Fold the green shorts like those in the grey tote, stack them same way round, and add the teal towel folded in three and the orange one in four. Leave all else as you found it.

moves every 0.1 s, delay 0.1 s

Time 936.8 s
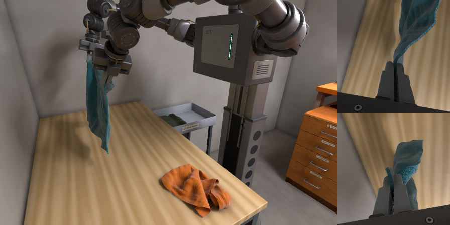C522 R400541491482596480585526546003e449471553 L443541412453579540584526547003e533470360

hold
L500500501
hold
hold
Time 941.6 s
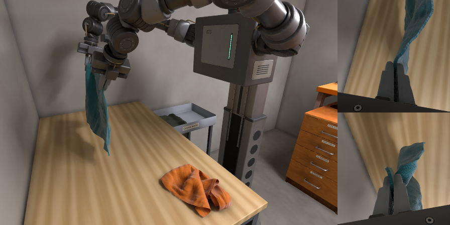C522 R395545495479596479584528546003e449474556 L442544410451579538584529547003e532472360

R496503503499500501500
R496502503 L499502498499500501500
R496502503499500501500 L499502498
R496503503 L499502498
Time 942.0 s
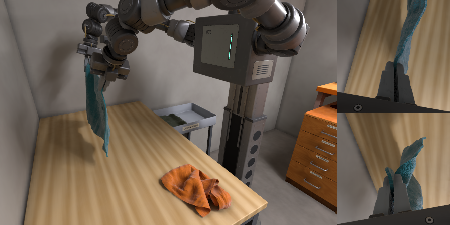C522 R393547496479595478584529546003e448475557 L441545409451578538583530546003e532473360

R496503503 L499501498
R496503503500500501500 L499502498
R496503503 L499502498499500501500
R496503504499500501500 L499502498
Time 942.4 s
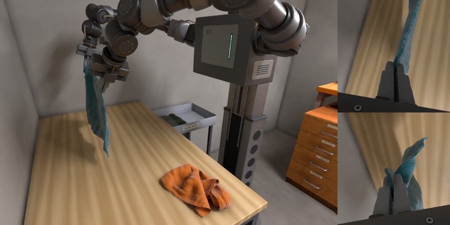C522 R391548497478595478583530546003e448476557 L441546408451578538583530546003e532473360

R497502503 L499501498
hold
hold
hold
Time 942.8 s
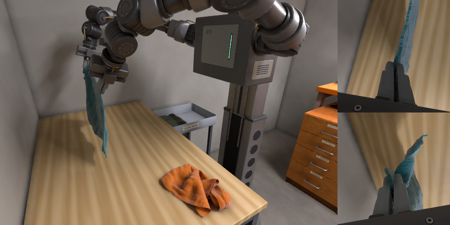C522 R390549498477595477583531546003e448477558 L440546408450578537583531546003e532474360

hold
hold
L501499499
R501499500
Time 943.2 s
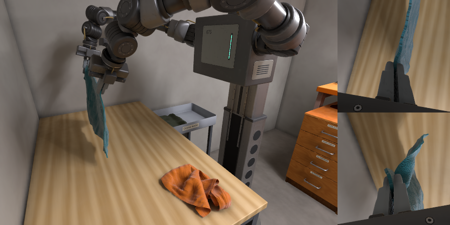C522 R390549498477595477583531546003e448477558 L440546408450578537583531546003e532474360

hold
hold
R500499500
hold
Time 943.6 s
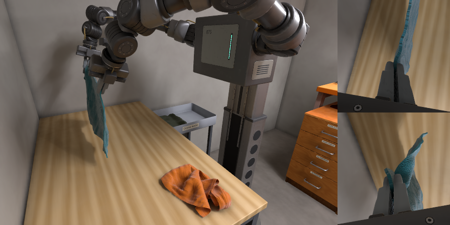C522 R390549498477595477583531546003e448477558 L440546407450578537583531546003e532474360

hold
hold
hold
hold
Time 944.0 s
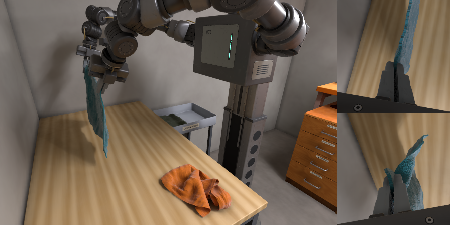C522 R390549498477595477583531546003e448477558 L440546407450578537583531546003e532474360

hold
hold
hold
hold
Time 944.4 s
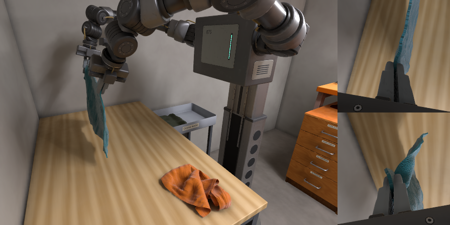C522 R390549498477595477583531546003e448477558 L440546407450578537583531546003e532474360

hold
hold
hold
hold
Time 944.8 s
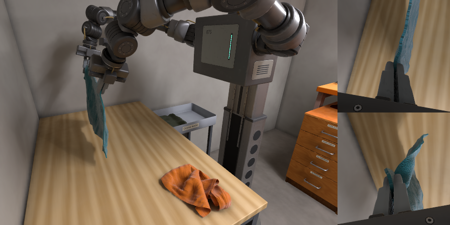C522 R390549498477595477583531546003e448477558 L440546407450578537583531546003e532474360

hold
hold
R495509496500501501500 L495510497499500500500
R490518492500501502500 L490520493497500500500
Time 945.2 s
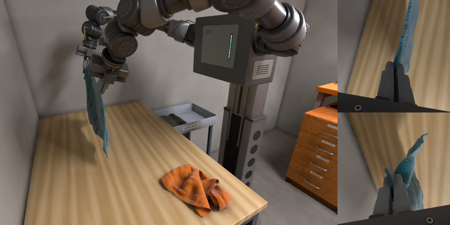C522 R390549498477595477583531546003e448477557 L440547407450579537583531546003e532474360

R489524491501501502500 L488526493496499500500
R491523493501501503500 L491525494496499500500
R496522496 L496523497496499500500
R501519499500501503500 L501520499496499500500
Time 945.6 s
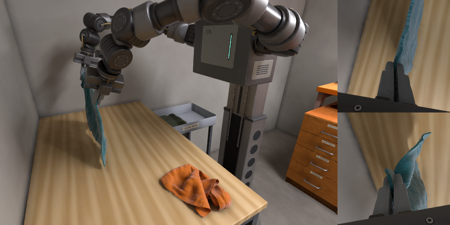C522 R386559495474594479583533545003e446483554 L436558405450581532583533545003e527480362

R506517502500500501500e499506503 L506518502
R511517506 L511518505499500499500
R517516510500500499500 L517517509
R523517513501500499500 L523516512501500499500
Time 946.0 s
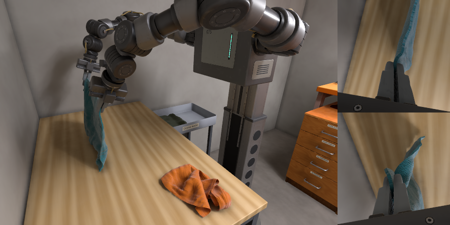C522 R390566497473594479583533546003e446485557 L440565406451582530583533545003e527483362

R526515515501500498500 L527515515501500499500
R528515515 L528515516501500498500
R526516515 L526516514500500499500e503503496
R525517514 L524518513
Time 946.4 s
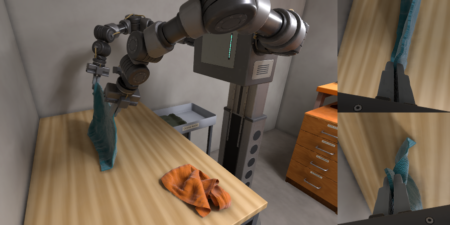C522 R400573503475595480583532546003e448489566 L450571412452582531583531546003e529485359

R523518514 L523518513
R524518513499500501500 L524518514500501501500
R524518513e507509519 L525518514
R526518514e508506519 L526519514499500501500
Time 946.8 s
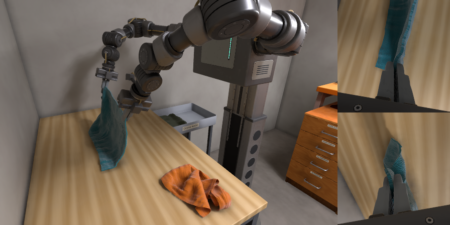C522 R408579507474594480583532546003e450492572 L458578417452582531583532545003e530487357

R525518514499500501500e508508518 L525518514499500501500
R524519514 L525519514499500501500
R524519514 L524519513
R524520513499500501500 L524520513499500501500
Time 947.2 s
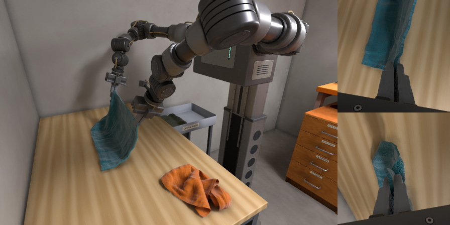C522 R420588513473594479582534546003e454497581 L470586423450581530583534545003e529494356

R524521513499500502500 L524521513499500502500
R524521513498500503500 L524522513499500503500e496520502
R524522514498500503500 L524523513498500503500e498527500
R524523514498500503500 L524523514498500503500e502536497
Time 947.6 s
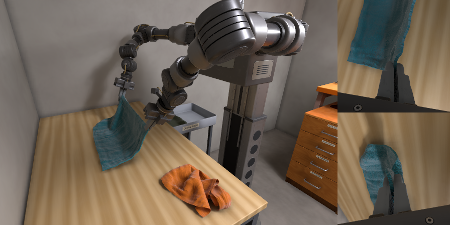C522 R428595518470593478581537545003e457501586 L478594427448580529582536545003e529500356

R524524513498500503500 L524524514498500503500e504540497
R524525513498500503500e515520520 L524524512498500504500
R523523512498500503500e516520518 L523523512498500504500
R522522512498500503500e515517515 L522523512498500503500
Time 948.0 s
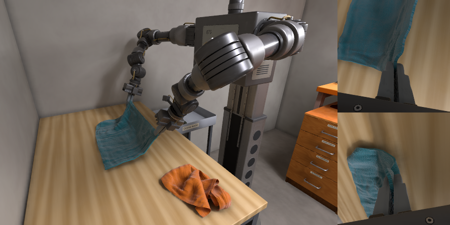C522 R437605523467591476580541544003e462507593 L488603433445579527580541544003e530514356

R520521511497500504500 L519521512499500503500e512540500
R518519510497500504500 L517520510499500503500e519544496
R516517509498500503500 L516518508498500503500e520542498
R514515507498500503500 L515515507498500504500e518535499
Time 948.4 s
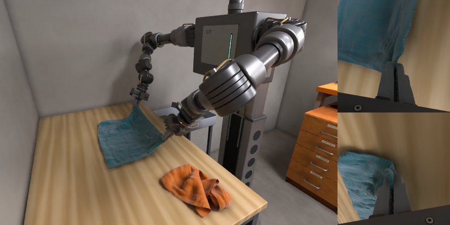C522 R446614528462589473578546543003e469514600 L496613437441577525578546543003e536533356

R514515507498500503500e512513509 L514514507498500504500e518532501
R513514507498500504500 L512514507498500504500
R512513507498500504500 L511513507498500504500
R510512506497500504500 L510512506498500504500
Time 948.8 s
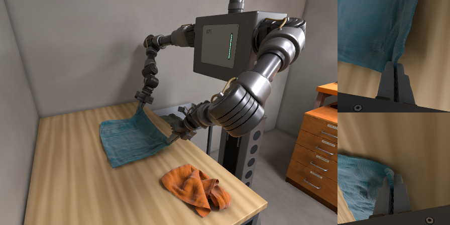C522 R451620531458586472576550542003e472519603 L501618440438575523576550541003e542546357

R509511504497500504500 L509511505499500504500
R507509504498500503500 L507509504499500504500
R505505503499500502500 L504505502
L501502501499500501500
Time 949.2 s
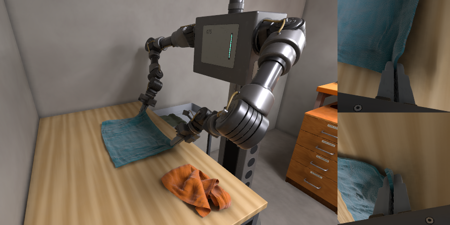C522 R454623532455584469574554541003e474522603 L504622442435572522574554541003e547554359

hold
L500500500
hold
hold
hold
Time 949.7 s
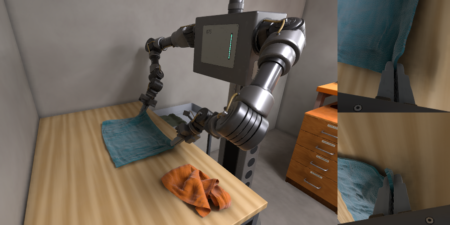C522 R454623532455584469574554540003e474522603 L504622442435572522574554540003e547555359

hold
hold
R500499500500500500510 L500500500500499498510
R500498500500500501514 L501500500500498496515
R501497500 L502499500500497495500
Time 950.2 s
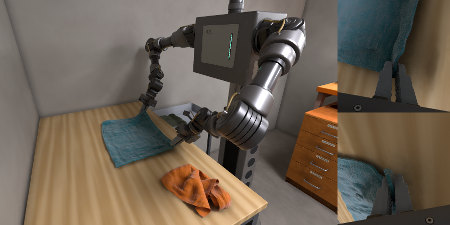C522 R454623532455584469573554541017e474522603 L504622442436574521574553541018e546553359

R502497500500500500509 L503500500500497494508
R502497501 L504500500501497494500
R502497501 L504499500501497494500
R504498502500500499500 L506500500500497492500e484492508
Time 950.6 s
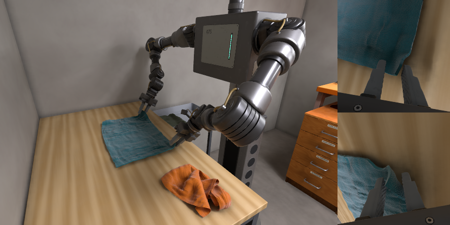C522 R455622533455584469573554540026e475522604 L505622442441578519576547545026e544551359

R506498503501500497500 L506499500500496491500e474488515
R507499504502500496500 L506500499500495489503e469485520
R510498506503500495503 L508499498500495486500
R514498508504500494500 L510498496500494484500
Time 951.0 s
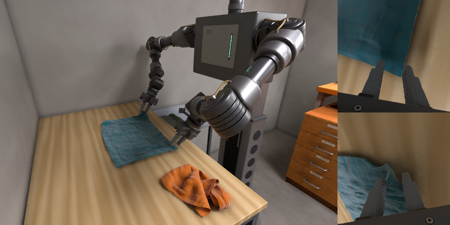C522 R458621534459587471576550542026e476520605 L508621442452586516579535550029e534546366

R516498509504500494500 L511497496499494484500
R516498508503500494500 L511496497499494484503
R513498507503500494500 L510495498499494484500
R509496505503499494504 L508493498500492484503
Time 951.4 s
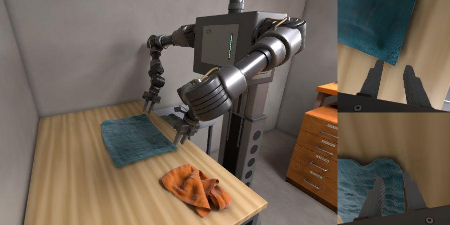C522 R464621537466591475580542544029e477517607 L512620441470595512581518556032e525538372

R505494499504498495500 L504492499501489488500e484477510
R502491494505496496503 L501490499501486492500e483473510
R499486487505495496500 L498488498501484494500
R498482483505495497500 L496485498501483495505
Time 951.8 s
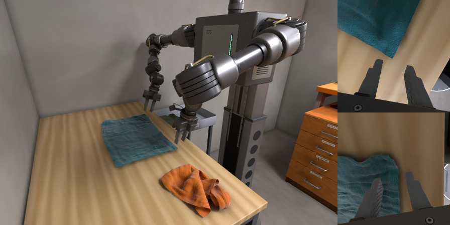C522 R465617536473594479580534550036e474516604 L513616440481598509571507570035e519529376

R496479477505495497500 L495484497500483495500e489476507
R496476472505495497505 L493482497500483495500e487467508
R495474469505495497500 L492482496501483494500e492471505
R495474467505495497503e459481445 L492482497501483494505e495476502
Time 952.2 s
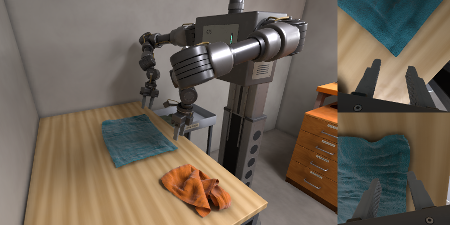C522 R464609527477596483578528556041e465514596 L511610439485599506555503583040e516521378

R494473463505495497500e461477439 L493481497501483495500e496473503
R494474462506495497503 L494481497501484495500e495470506
R494475461505495497500 L494481498501483495500e497474502
R495478462505496497503 L494483499501483495505e499483501
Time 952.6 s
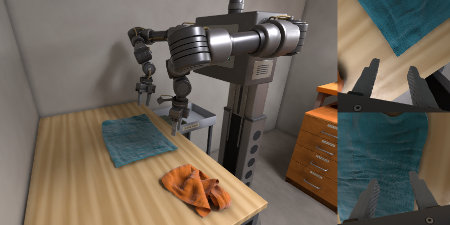C522 R461599512483598488575521563047e450506574 L508602438491600505534498594045e513510379

R495481462505496497500 L496485500501483495500e499486501
R496484463505495497500 L498486500501483495500e499489500
R495487464503494497500 L499487501500482496500
R495489464502493498500 L499487501500481498500
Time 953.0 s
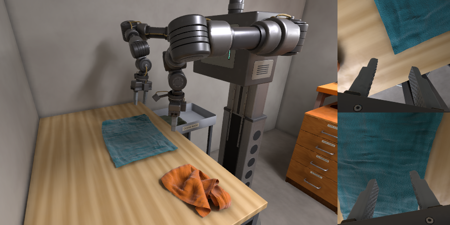C522 R459590496488599493570513570050e443496549 L506595438497600504507496600050e513503380

R496491465501492498500 L499489502500481499500e499485504
R495490464501492499503 L499489503500480499503e498480506
R495491463501492499500 L499489502499480499500e497482509
R495490461501493499500 L499488502499480499500e498487505
